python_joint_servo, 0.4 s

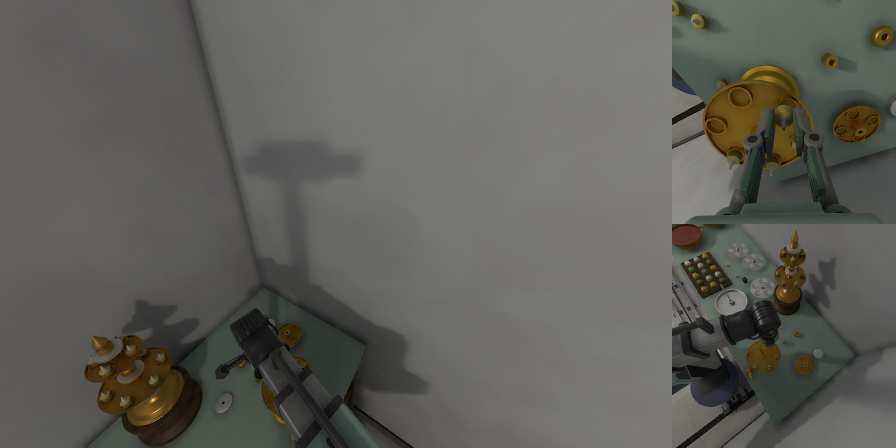R joints -76 91 56 56 0 -92 101, 185 552 172, -1 -1 -100, 41 91 -1, 19. Torso joints 699. Base. Camera 31 216 909, 71 43 -56, 52 -85 0
arm.servo_j([-1.330, 1.589, 0.056, 0.056, 0.005, -1.601, 1.756])
arm.gripper.move(0.019)
torso.move(0.699)
base.move(0.000, 0.000, 0.000)

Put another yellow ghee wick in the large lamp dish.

arm.servo_j([-1.324, 1.583, 0.056, 0.056, 0.001, -1.589, 1.751])
arm.gripper.move(0.016)
